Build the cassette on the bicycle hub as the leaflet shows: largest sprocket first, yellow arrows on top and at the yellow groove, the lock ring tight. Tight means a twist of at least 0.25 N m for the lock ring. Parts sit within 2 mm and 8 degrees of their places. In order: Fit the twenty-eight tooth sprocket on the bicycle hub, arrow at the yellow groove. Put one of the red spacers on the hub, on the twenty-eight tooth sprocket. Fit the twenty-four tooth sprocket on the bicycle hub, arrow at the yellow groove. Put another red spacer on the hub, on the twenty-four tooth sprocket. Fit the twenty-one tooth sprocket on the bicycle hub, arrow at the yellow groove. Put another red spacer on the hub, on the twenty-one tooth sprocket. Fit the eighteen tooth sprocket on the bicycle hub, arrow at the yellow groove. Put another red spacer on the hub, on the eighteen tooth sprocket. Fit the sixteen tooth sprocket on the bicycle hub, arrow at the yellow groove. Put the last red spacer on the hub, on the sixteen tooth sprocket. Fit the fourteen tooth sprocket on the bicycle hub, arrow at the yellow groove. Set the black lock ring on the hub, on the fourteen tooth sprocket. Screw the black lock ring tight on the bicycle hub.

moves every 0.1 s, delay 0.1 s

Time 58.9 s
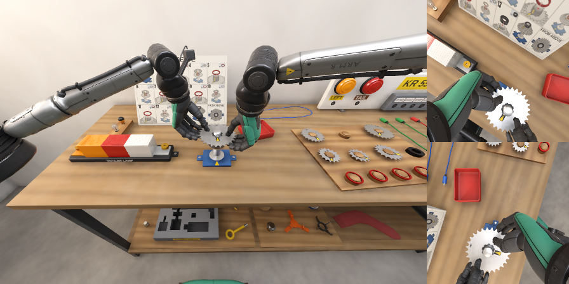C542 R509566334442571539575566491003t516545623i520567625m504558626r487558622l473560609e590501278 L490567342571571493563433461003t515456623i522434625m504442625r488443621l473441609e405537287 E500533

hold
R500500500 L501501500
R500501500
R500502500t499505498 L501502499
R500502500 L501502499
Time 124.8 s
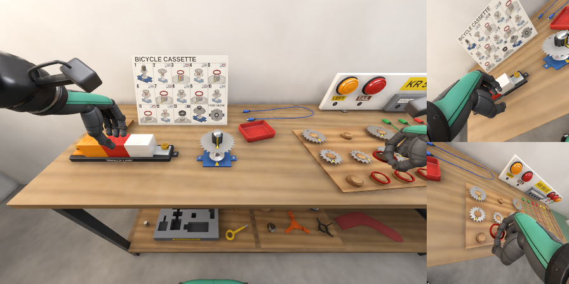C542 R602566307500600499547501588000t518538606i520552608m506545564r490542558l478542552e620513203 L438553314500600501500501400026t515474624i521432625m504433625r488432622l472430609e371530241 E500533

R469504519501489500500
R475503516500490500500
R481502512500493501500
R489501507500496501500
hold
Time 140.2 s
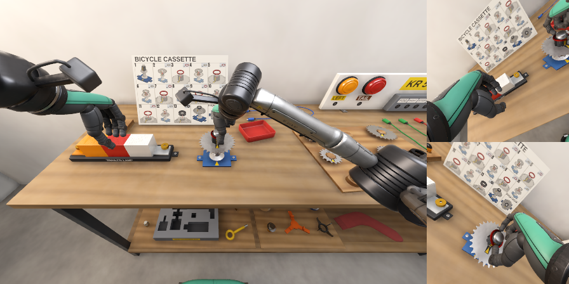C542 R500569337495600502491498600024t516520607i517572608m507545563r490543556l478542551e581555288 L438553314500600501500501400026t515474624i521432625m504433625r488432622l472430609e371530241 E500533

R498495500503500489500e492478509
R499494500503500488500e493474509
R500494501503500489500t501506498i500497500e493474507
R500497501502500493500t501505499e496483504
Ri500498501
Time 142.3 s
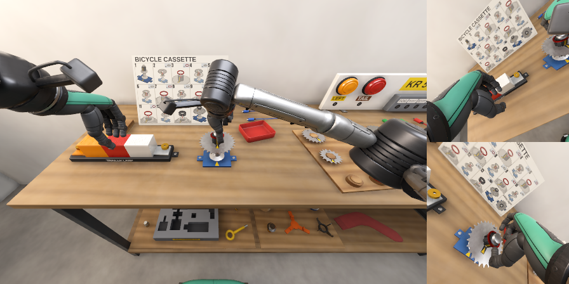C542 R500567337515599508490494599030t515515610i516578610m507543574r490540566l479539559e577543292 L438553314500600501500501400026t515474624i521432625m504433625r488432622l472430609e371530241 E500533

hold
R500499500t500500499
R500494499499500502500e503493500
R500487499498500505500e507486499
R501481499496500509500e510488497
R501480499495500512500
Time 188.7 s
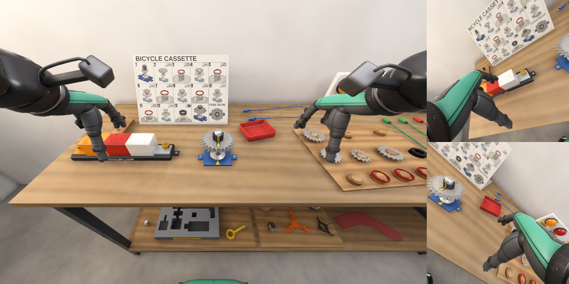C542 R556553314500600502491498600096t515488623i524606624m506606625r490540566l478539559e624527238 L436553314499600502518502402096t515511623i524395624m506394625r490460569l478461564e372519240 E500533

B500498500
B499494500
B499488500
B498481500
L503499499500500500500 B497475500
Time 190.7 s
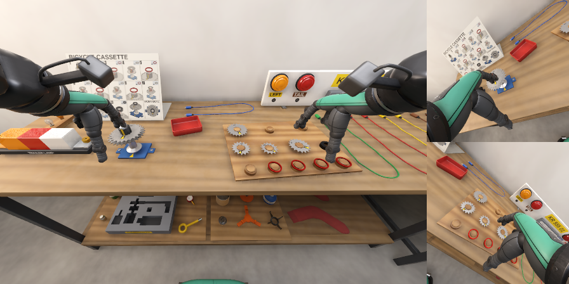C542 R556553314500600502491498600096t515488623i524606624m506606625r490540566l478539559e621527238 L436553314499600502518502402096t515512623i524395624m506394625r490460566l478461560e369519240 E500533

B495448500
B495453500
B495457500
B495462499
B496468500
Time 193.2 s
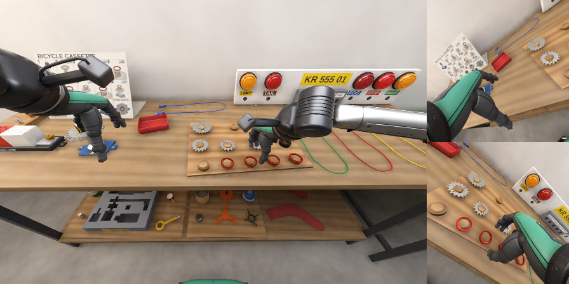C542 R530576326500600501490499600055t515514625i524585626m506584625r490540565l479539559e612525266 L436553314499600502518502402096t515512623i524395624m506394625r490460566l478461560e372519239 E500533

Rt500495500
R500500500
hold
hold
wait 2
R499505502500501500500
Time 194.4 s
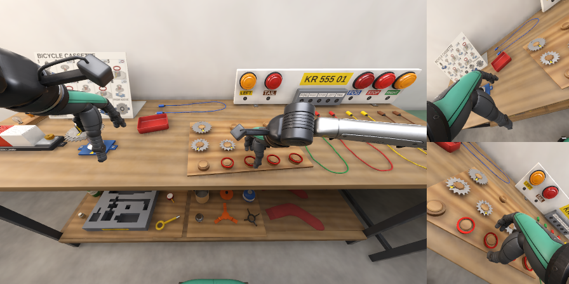C542 R528584328500600501491499600060t515509625i524584626m506585626r490540566l479539560e610528269 L436552314499600502518502402096t515512623i524395624m506394625r490460566l478461560e372519239 E500533

R500510500
R500508499
hold
R500501500
hold
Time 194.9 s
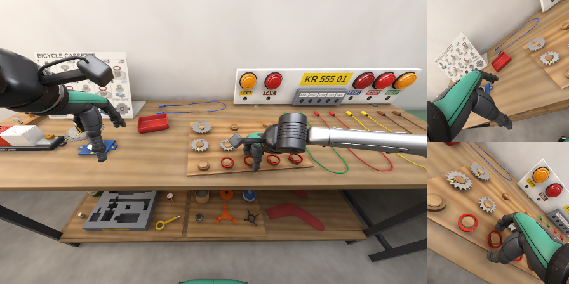C542 R528589329501600501491499600060t515509625i524584626m506585626r490540566l479539560e609530270 L436552314499600502518502402096t515512623i524395624m506394625r490460566l478461560e372519239 E500533

hold
Rt500502500i500498500m500497500
Rt500505500i500496500m500495500
Ri500496500m500495500
Rt500504500i500495500m500494500
Rt500504500i500495500m500494500
Rt500504500i500495500m501494500
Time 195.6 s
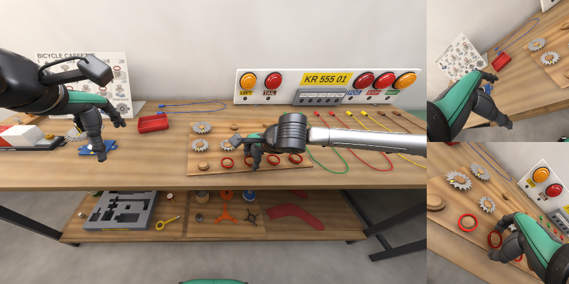C542 R528589329500600501491499600051t515514625i524580626m506579626r490540566l479539560e609530270 L436552314499600502518502402096t515512623i524395624m506394625r490460566l478461560e372519239 E500533

Rt500504500i500494500m501494500
Rt500504500i500494500m500494500
Rt500504500i500494500m500494500
Rt500499500i500494500m500499500
Rt500503499i500498499m500498499
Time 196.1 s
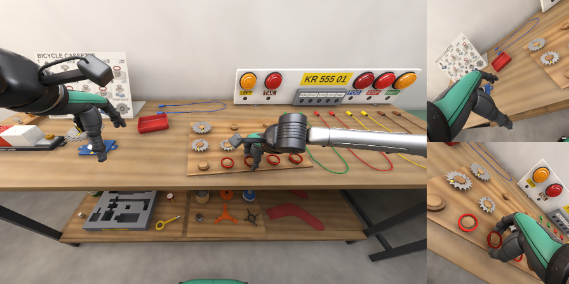C542 R528589329500600501491499600039t515517625i524572626m506571626r490540566l479539560e609530270 L436552314499600502518502402096t515512623i524395624m506394625r490460566l478461560e372519239 E500533

Rt500508499i500497499m500496498r500500498l500500498
Rr500500497
Rt500506499m500497499l501500497
Rr500500497
Rr500500497l501500498
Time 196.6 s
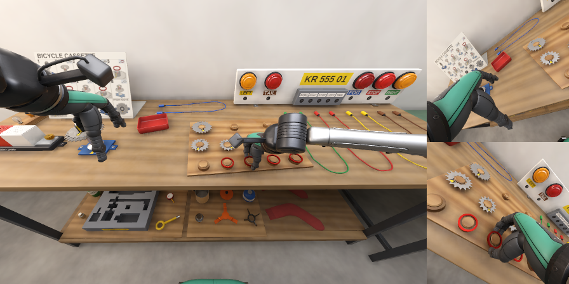C542 R528589329500600501491499600038t515518625i524571625m507571625r490540564l479539558e609530270 L436552314499600502518502402096t515512623i524395624m506394625r490460566l478461560e372519239 E500533

Rt501506499l500500498
Rr500501498
R500498499r500501498l500501498
R500496499m500496499
R500495500t500507499i499497499r499501498
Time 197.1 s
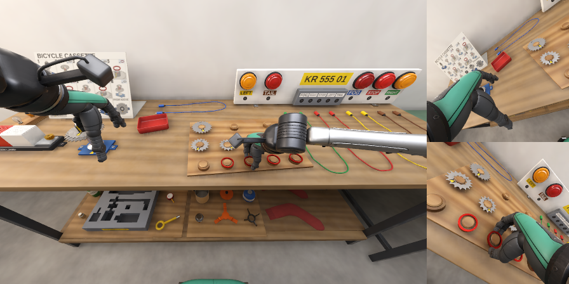C542 R528589329500600501491499600038t516518624i524571625m507571626r490541560l479540555e609530270 L436552314499600502518502402096t515512623i524395624m506394625r490460566l478461560e372519239 E500533

R500494500
R500492500
R500488500l500501499
R501481500
R502473501i500496500r500501499 L502500501
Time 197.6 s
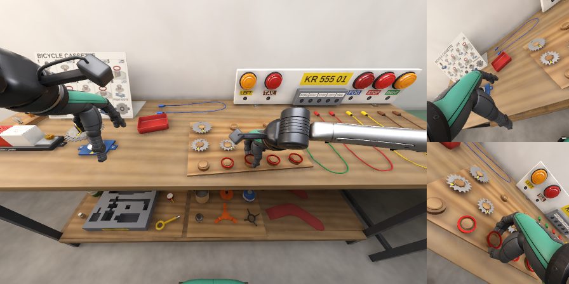C542 R528585329500600501491499600038t515518624i524571625m507570625r490541559l479541554e609529270 L436552314499600502518502402096t515512623i524395624m506394625r490460566l478461560e372519239 E500533

R508463504 L510502505
R516455508t500508499 L521505511
R529452510 L534509518
R540454511 L543511524e528467542
R546462509 L550513528e537467548
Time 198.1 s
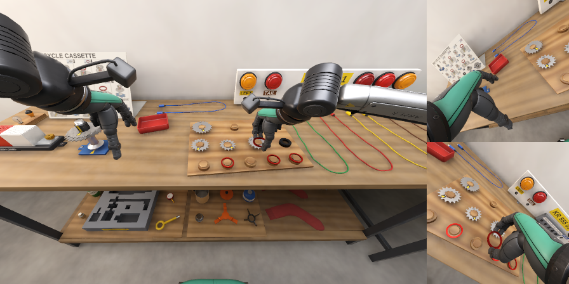C542 R534566331501600501492499600038t515518624i524571626m507570625r490542558l478541553e613524265 L444554318499600501518501402096t515512623i524395624m506394625r490460566l478461560e376512248 E500533

R546472506 L553515532e544474551
R539482504 L552517539e548482550
R529488503 L546519545500500499500e548493546
R516493502 L537520552e544502540
R505498500500500500500 L529522557e541509535
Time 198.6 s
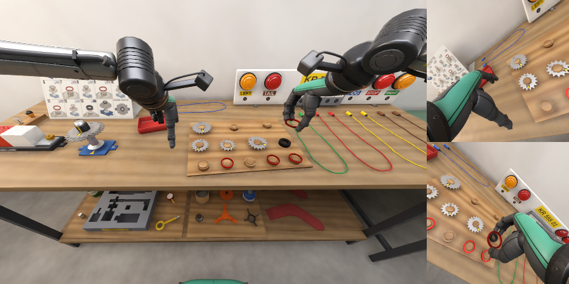C542 R555553335500600501492499600038t515518624i524571626m507571625r490542558l478541553e619524253 L469563336499600501518501402096t515512623i524395624m506394625r490460566l478461560e398501272 E500533

L523522560e540515532
L520522560501500499500e538520528
L517520555e536520523
Re500498500 L515518548e534519518
L511512538
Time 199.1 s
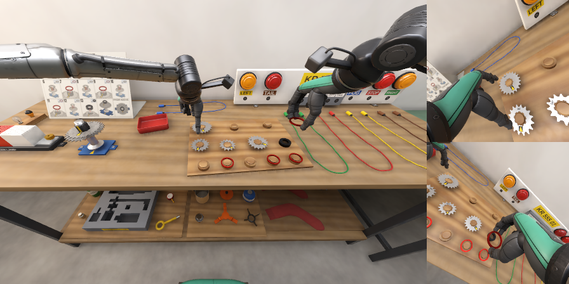C542 R556552334500600501492499600038t515518624i524571626m507571625r490542558l478541553e619524252 L481574364499600500518500402096t515512623i524395624m506394625r490460566l478461560e419508288 E500533

L508508528
R500500499 L503506515
hold
hold
hold
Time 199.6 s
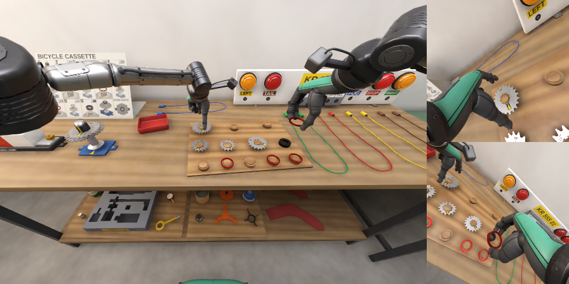C542 R556553335500600501492499600038t515518624i524571626m507571625r490542558l478541553e619523252 L485579377499600501518501402096t515512623i524395624m506394625r490460566l478461560e429515293 E500533

hold
L500499500
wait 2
L498505502500498500500
L496512504501497500500
L496518505501495500500
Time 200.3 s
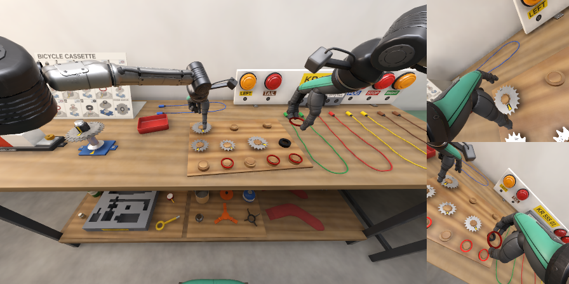C542 R556553335500600501492499600038t515518624i524571626m507571625r490542558l478541553e619523252 L484579377500600501519501402096t515512623i524395624m506394625r490460566l478461560e429515293 E500533

L496520504502495500500
Rt501508499i499496499r500500499l500500499 L497518502501496500500
L499515500
L500511500e502502500
L500508500
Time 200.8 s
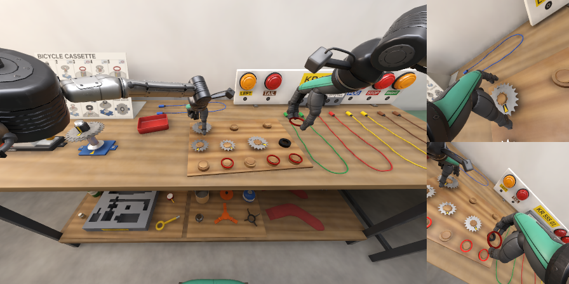C542 R556553335500600501492499600038t516518624i524571626m507570625r490542557l478541552e619523252 L483588379499600503525503403096t515512623i524395624m506394625r490460566l478461560e430519294 E500533

L500504500
hold
hold
Lt500498501i500503501m500503500
Lt500496501i500505501m500506500
Lt500495501
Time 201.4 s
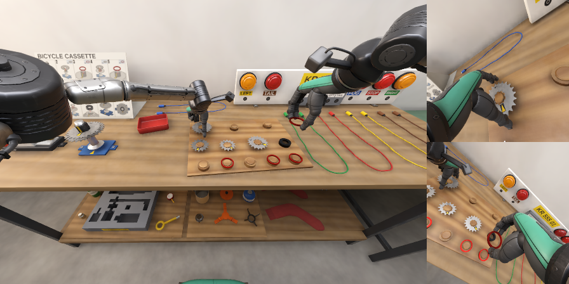C542 R556553335500600501492499600038t516518624i524571625m507570625r490542557l478541552e619523252 L483590379499600503525503403096t515511623i524396625m506395625r490460566l478461560e431520295 E500533

Lt500494501i500505500m500506500
Lt500495501i500504500m500506501
Li500504500m500506500
Li500504500m500505500
Lt500503500i500505500m500499500
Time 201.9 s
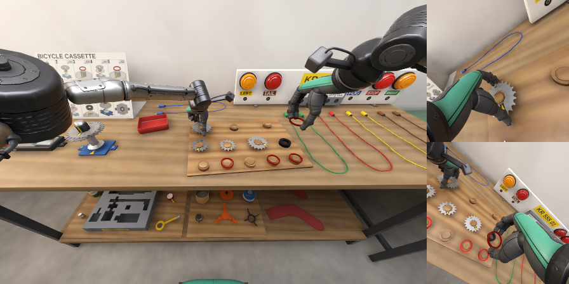C542 R556553335500600501492499600038t516518624i524571625m507570625r490542557l478541552e619523252 L483590379499600503525503403087t515506624i524403625m506404625r490460566l478461560e431520295 E500533

Lt500500501i501500500m500501500
Lt500494502i500501500m500503500r500499499l501500498
Lt501490503m500505500r500500497l501500497
Lt500493502i499503501
Lt500494501i500505501m500505500r500500497l501500497
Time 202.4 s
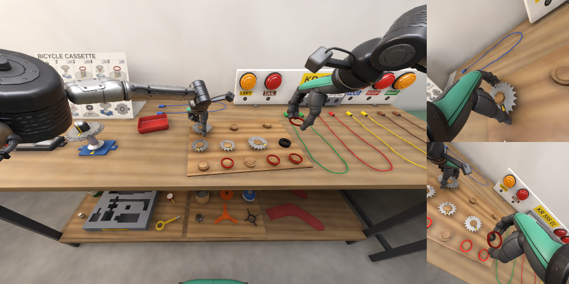C542 R556553335500600501492499600038t516518624i524571625m507570625r490542557l478541552e619523252 L483590379499600503525503403085t515504625i524404625m506405625r490460564l479461558e431520295 E500533

L500500500r500500497
Ll501500497
Lt500493501r500500497
L500498500
L500497500r500500497l500500498
L500494500
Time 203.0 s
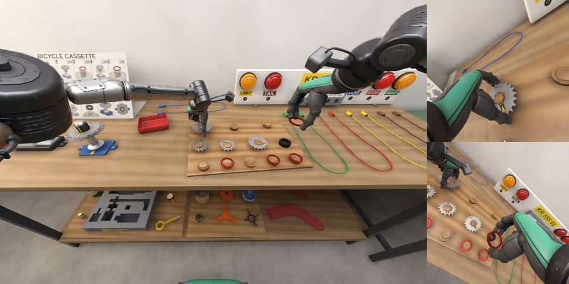C542 R556553335500600501492499600038t516518624i524571625m507570625r490542557l478541552e619523252 L483590379499600503525503403084t515505625i524406626m506406625r491460559l480461554e431520294 E500533

L500493499
L500491499t499493501r499499499l500499499
L500488500
L499482500
L498477497r500498499l500499499
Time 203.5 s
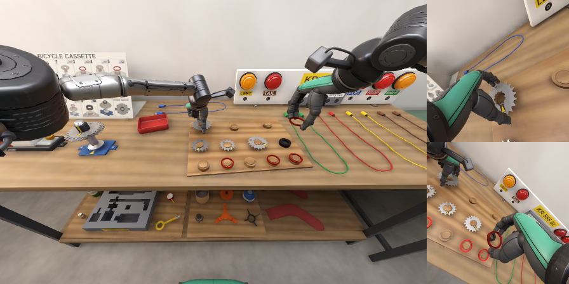C542 R556553335500600501492499600038t516518624i524571625m507570625r490542557l478541552e619523252 L483586379499600503525503403084t514505625i524406626m506406625r490460557l479460552e430518294 E500533

L494472487500501500500
Re499500500 L489469476500503500500e473476487
L482469463500506500500e461473480
L477469454500508500500r499499499l500499499e455475475
L473472449499509500500
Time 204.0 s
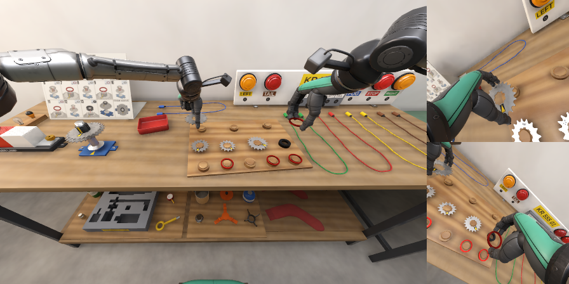C542 R556553335500600501492499600038t516518624i524571625m507570625r490542557l478541552e619524252 L478572368500600504520504402084t514505625i524406626m506406625r490458556l478459551e420509289 E500533

L470472450499509500500
L463476454498509501500
L456478460498508501500e450501458
L449481467498508500500e452507454
L447484473498508500500
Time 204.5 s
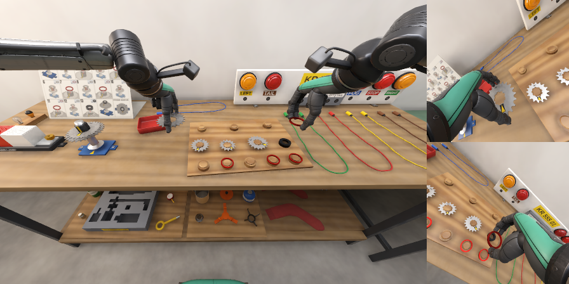C542 R556553335500600501492499600038t516518624i524571625m507570625r490542557l478541552e619524252 L460559345500600503505503400084t514505625i524406626m506406625r490457556l478458551e394504271 E500533

L450487478498508500500
L457489483499507500500
Rt499508499 L465491487499505501500t501493501
L475494490499504501500
L486496494
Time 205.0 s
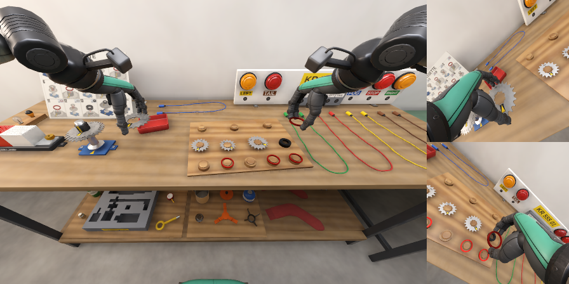C542 R556552335500600501492499600038t515518624i524571625m507570625r490542557l478541552e620524252 L438553336500600502493502400084t514504625i524406626m506406625r490457556l478458551e377514251 E500533

hold
hold
hold
B500502500
Rt501508499 B501508500
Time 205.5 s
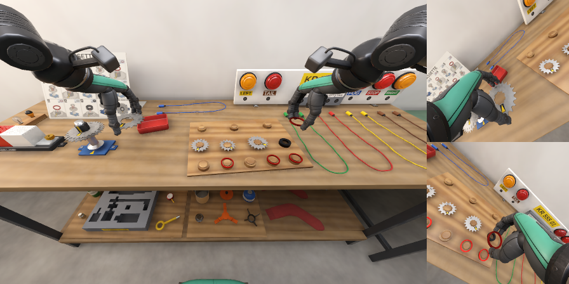C542 R556553335500600501492499600038t515518624i524571625m507570625r490542557l478541552e619524252 L436553334500600501492501400083t515504625i524406626m506406625r490457556l478458551e375516248 E500533

B503518500
B505528500
B506537500
B507544500
B509552500
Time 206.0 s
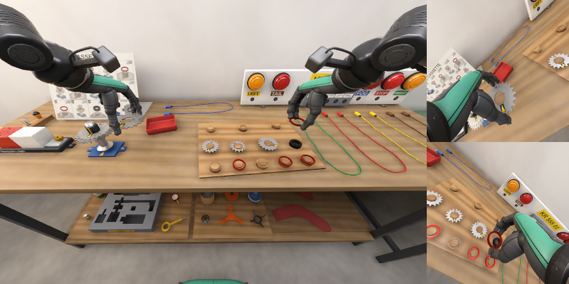C542 R556553335500600501492499600038t515518624i524571625m507570625r490542557l478541552e621524252 L436553335500600501492501400083t515504625i524406626m506406625r490457556l478458551e377516248 E500533

B510558500
B510563500
B511567500
B512570500
B512572500
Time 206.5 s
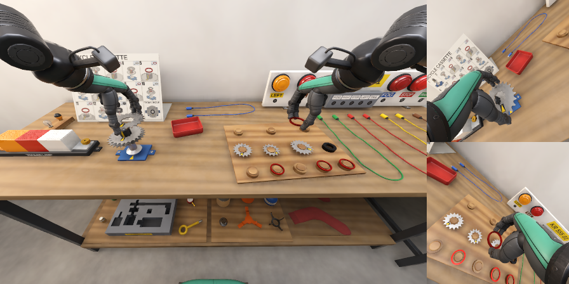C542 R556553335500600501492499600038t515518624i524571625m507570625r490542557l478541552e623524252 L436553335500600501492501400083t515504625i524406626m506406625r490457556l478458551e379516247 E500533

B511572500
B511571500
B511568500
B511564500
B510560500
